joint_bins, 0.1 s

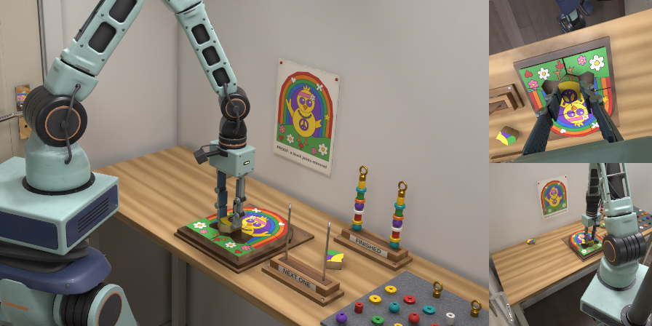R joints 38 30 -13 125 15 26 -37, 281 -295 73, 0 0 -100, 43 90 0, 40. Torso joints 382. Base. Camera -1116 -807 848, 87 30 -39, 34 -94 4

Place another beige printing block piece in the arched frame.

127 130 127 127 128 128 130 65 128 128 128 128
